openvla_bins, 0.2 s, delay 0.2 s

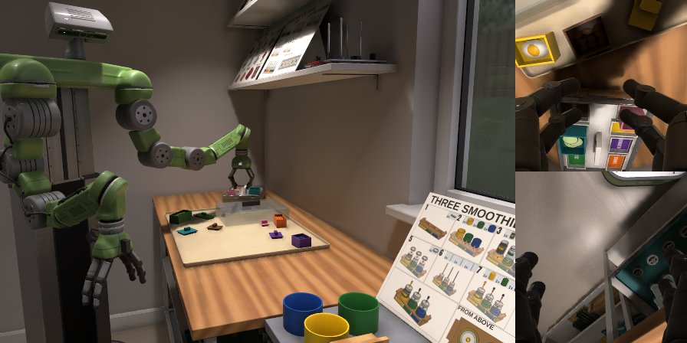R -354 293 992, 1 99 16, 47 -15 87, 126, tips 18 -74 147, 18 74 147, -18 74 147, -18 -74 147. L -77 67 1920, -1 95 30, -100 -2 5, 44, tips 19 30 147, 18 -30 147, -18 -29 146, -18 30 146. Base. Camera 480, -1 -99 -16

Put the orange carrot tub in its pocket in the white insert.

128 128 128 128 128 128 255 128 128 128 128 128 128 128 128 128 128 128 128 145 131 95 125 124 127 89 128 128 128 128 128 128 128 128 128 128 128 128 128 128 128
